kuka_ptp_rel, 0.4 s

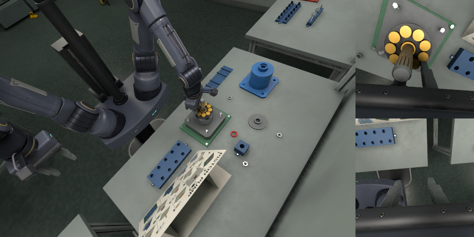R joints 2 -12 2 97 -20 95 -1, 302 -320 1202, 0 0 -100, 0 -100 0, 50. L joints -37 27 -34 117 -8 43 32, 390 176 950, 0 0 -100, 34 -94 0, 23. Torso joints 539. Base. Camera 733 -143 1649, -46 28 -84, 74 65 -19

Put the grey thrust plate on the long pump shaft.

L: GRIP(30.1)
